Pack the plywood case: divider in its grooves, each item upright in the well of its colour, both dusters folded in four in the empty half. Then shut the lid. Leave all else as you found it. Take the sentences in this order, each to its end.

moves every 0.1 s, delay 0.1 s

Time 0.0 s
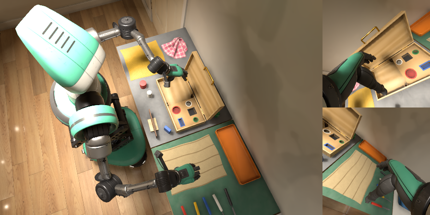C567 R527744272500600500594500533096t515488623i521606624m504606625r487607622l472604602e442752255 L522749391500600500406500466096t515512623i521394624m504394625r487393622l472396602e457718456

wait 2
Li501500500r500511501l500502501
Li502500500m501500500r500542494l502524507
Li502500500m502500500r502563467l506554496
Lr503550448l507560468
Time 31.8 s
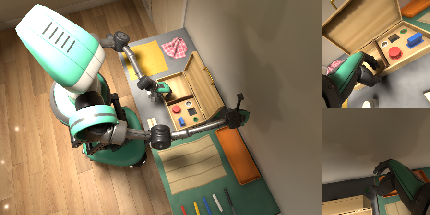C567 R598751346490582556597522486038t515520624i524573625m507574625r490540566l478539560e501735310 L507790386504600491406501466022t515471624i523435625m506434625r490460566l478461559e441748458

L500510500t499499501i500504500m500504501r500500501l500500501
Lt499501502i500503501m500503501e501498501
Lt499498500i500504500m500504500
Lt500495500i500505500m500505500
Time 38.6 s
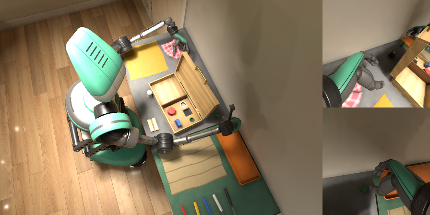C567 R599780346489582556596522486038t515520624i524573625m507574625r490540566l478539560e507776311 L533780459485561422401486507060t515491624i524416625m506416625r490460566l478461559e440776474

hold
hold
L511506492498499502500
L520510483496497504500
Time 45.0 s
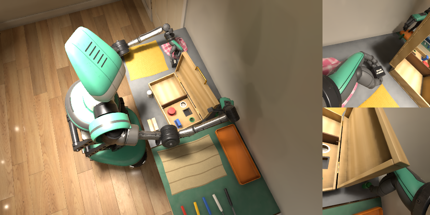C567 R589783362500600500517500598039t515519624i524574625m507574625r490540566l478539560e513761317 L526793455477555420403477512034t515479624i523430625m506430625r490458556l478458551e436781472

hold
L500501499502500499500
L500503499504500498500
L499504499504500499500
L499504499503500499500
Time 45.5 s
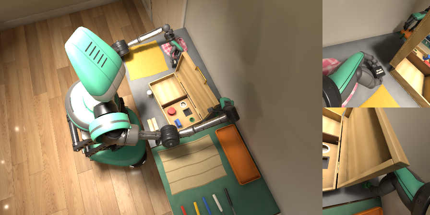C567 R589783362500600500518500598039t515519624i524574625m507574625r490540566l478539560e513761317 L526794455478558421403479511034t515479624i523430625m506430625r490458556l478458551e435782472

L500505500t500485497r500499500
L500505500
hold
L500500500
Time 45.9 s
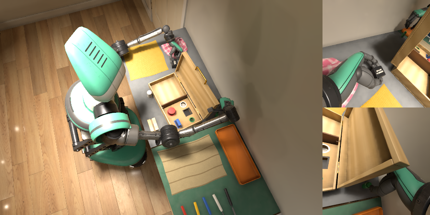C567 R589783362500600500518500598039t515519624i524574625m507574625r490540566l478539560e513761317 L526796455479560423403479511034t515479624i523431625m506430625r490457556l478458551e434782472

hold
L500500499
hold
hold
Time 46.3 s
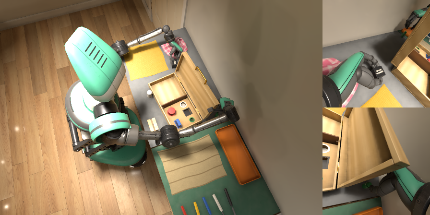C567 R589783362500600500518500598039t515519624i524574625m507574625r490540566l478539560e513761317 L526795455479560423403479511034t515479624i524431625m506430625r490457556l478458551e434782472

hold
R500501499t500501500i500499500
R500509494500502500500t500504500i500498500m500499500l501500500 Lt500493499i500504499m500504499
R501517490500503501500t500508499i500496500m500497500r500500498l501500498 Lt500501500i500499500m500499500
R501523492500502501500t499500500i500499500m500499500r499500500l501500500
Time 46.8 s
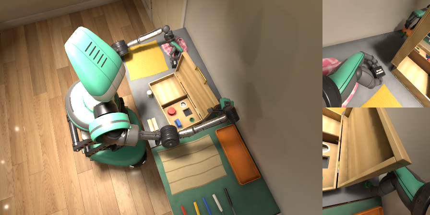C567 R589784361500600500519500598038t515521624i524573625m507574625r490540566l478539560e512763316 L526795455479560423403479511034t515479624i524431625m506430625r490457556l478458551e434782472

R500525497t500501500i500498500m500499500 Lt500501500i500498500m500498500
R500523500t500503500i500495500m500496500r500500501l500500501 L499499500t500501500i500498500m500498500
R500518500t500504500 L499499500t500503500i500496500m500497500
R500510500t500504500i500495500m500496500 Lt500508500i500490500m500490500r500502504l500501501
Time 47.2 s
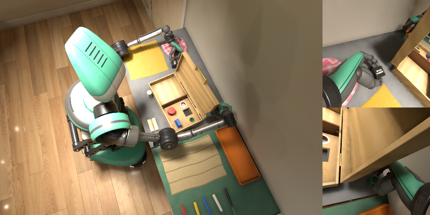C567 R589795359499600499521501598031t515524624i524569625m507571625r490540566l479539559e511767315 L526796454479560423403479511039t515482624i524429625m506428626r490457556l478458551e434782472

Rt500503500i500495500m500496500 Lt500508500i500489500m500489500r500501504l501502505
Rt500503500i500495500m500496500 Lr500503504l500502504
R499499500t500504500i500495500m500496500 Lr500501505l500500504
Rt500504500i500494500m500496500 Lr500501505l500501504
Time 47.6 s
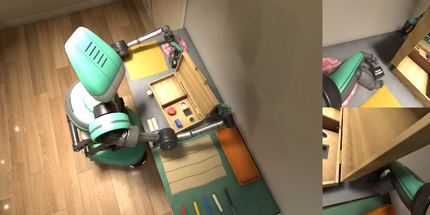C567 R589797358499600499521501598020t515529624i524563626m507565625r490540566l479539559e510768315 L526796454479560423403479511057t514489624i524418625m507417626r490459560l478460554e434782472

Rt500504500i500494500m500496500 Lr500499503l501501504
Rt500499500i500496500m500501500 Lr500500502
Rt500506498i499498499m500498499r500500499
Rt501513496i499496498m499495498r500500497l500500497 Lr500500501l500500501
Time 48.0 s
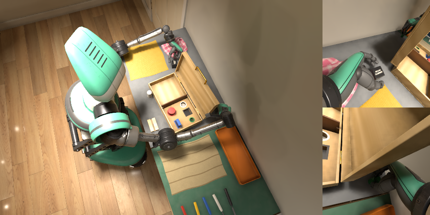C567 R589797359499600499520501598016t515530625i524558626m507563625r490540566l479539559e510768315 L526795455479560423403479511059t515490624i524417625m507416626r490460565l479461559e434782472

hold
R500498499i499495498r500500497l501500497
R500488497500501500500m500494498r500500497l501501498
R500477493500502500500r500500497l501501498
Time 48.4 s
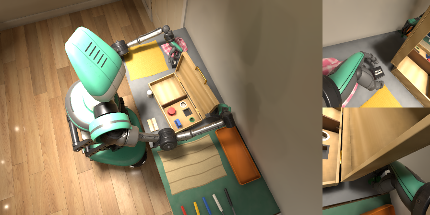C567 R589797358499600499520501598013t515532624i524558625m506563625r490540563l479539557e510768315 L526796454479560423403479511059t515490624i524417625m507416626r490460566l479461560e434782472

R499469484500506500500r500500497l500500498
R495468476500509500500r500500497l500500498
R487478469500513500500
R481492467500515500500t501512496i499494498m500493497r500501498l500501498
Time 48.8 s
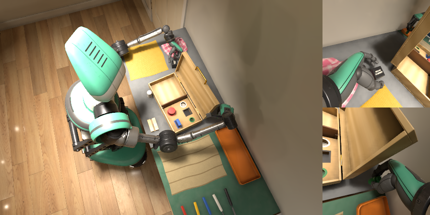C567 R588785352499600500528501596013t515532624i524557625m506563625r490540559l479540554e510767311 L526796455479560423403479511059t515490624i524417625m507416626r490460566l479461560e434782472

R480501473500513500500t501514496m500492497
R483504481500510500500i498493498r500501498l500501498
R490504491r499501499
R496501497
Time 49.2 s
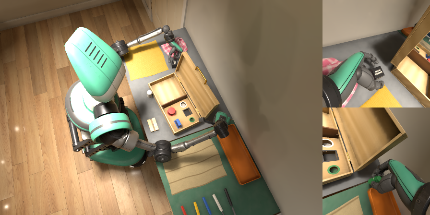C567 R580784341500600500546500589013t515533624i524557625m506563625r490541557l478541552e503777300 L526795454479560423403479511059t515490624i524417625m507416626r490460566l479461560e434782472

hold
R500500500r500502499
R500499500 L500499500
R500493500e499493498 L500493500e501495497
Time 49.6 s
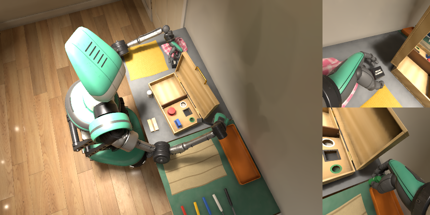C567 R579784340500600500547500588013t515532624i523557625m506563625r490542556l478541551e503778299 L526796455479560423403479511059t515490624i524417625m507416626r490460566l479461560e434782472

R499484500e497481496 L499483500e502486494
R499475500501500499500e496472496 L499475499501500499500e502477492
R498471500e496469497 L499473499e502474492
R499476500e496471498 L499476500e502475492
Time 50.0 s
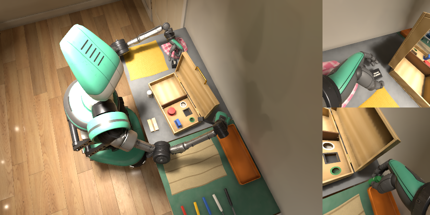C567 R579777340501600500547500588013t515532624i523557625m506563625r490543556l478541551e502771298 L526789455479560423403480511059t515490624i524417625m507416626r490460566l479461560e435777470

R501480500e496473499 L500480500e502476492
R501482500e495474500 L501483500e501476493
R500482500e495474500 L500483500e502475493
R499484501e495474500 L499483499e502475492
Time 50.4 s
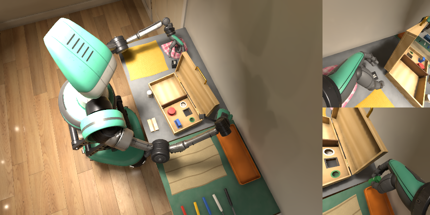C567 R579767340501600500547499588013t515532624i523557625m506563625r490543556l478541551e500758298 L526779455479560423403480511059t515490624i524417625m507416626r490460566l479461560e436766467

R500489501499500500500e494476500 L499488500500500501500e502476491
Re496486500 L500496500e503486492
L501502500
hold
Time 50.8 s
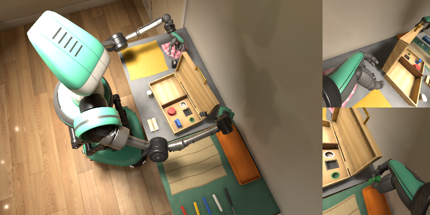C567 R579762340501600500547500588013t515532624i523557625m506563625r490543556l478541551e498748298 L526774455479560423403479511059t515490624i524417625m507416626r490460566l479461560e437756463

hold
R500498500
Lt500498500i500502500m500502500
L499499499505499499500t501496500
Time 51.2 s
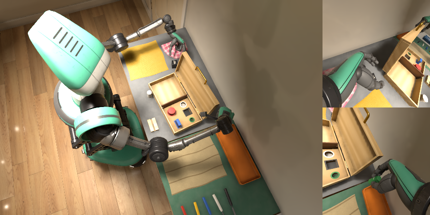C567 R579763340500600499547500588013t515532624i523557625m506563625r490543556l478541551e498749298 L526775455478560423403479511059t515490624i524417625m507416626r490460566l479461560e437757463

L499501499512499497500t500499500i500501500
L498503498516499496500t500499500i500501500
L499503498517499496500
L499503498517498496500
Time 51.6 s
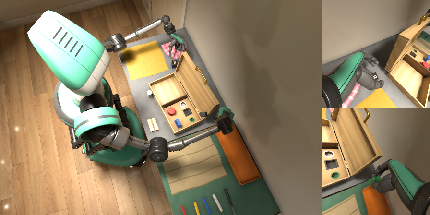C567 R579763340500600499547500588013t515532624i523557625m506563625r490543556l478541551e498749298 L526776454482572433402481506055t515488624i524418625m506418626r490460566l479461560e434758464

L499502498517498495500
L498503498517498496500
L498504497517499496500
L499505498518499496500
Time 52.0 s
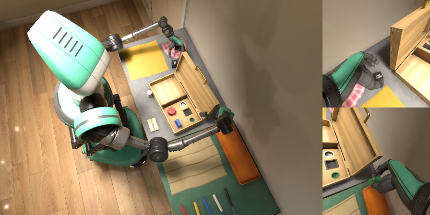C567 R579763340500600500547500588013t515532624i523557625m506563625r490543556l478541551e498749298 L526778454488588453401486499055t515488624i524419625m506418626r490460566l479461560e429760466

L499504498518498496500
L499504497517498496500
L499504497517499496500
L498505497516499496500
